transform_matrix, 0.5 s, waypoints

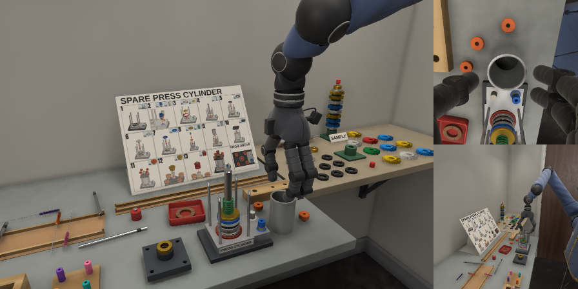R 515 -40 920, 0 0 -100, -100 5 0, 65, tips 0 -45 176, 15 43 178, -15 43 178. Base. Camera 56 308 1234, 86 -36 -36, -39 -92 -2
matrix: -0.047 -0.999 0.000 0.515 -0.999 0.047 -0.001 -0.040 0.001 0.000 -1.000 0.920; gripper: 0.065; thumb: 0.000 -0.045 0.176; index: 0.015 0.043 0.178; middle: -0.015 0.043 0.178
base: 0.000 0.000 0.000

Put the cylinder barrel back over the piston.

matrix: -0.047 -0.999 0.000 0.515 -0.999 0.047 -0.001 -0.041 0.001 0.000 -1.000 0.863; gripper: 0.066; middle: -0.015 0.044 0.178
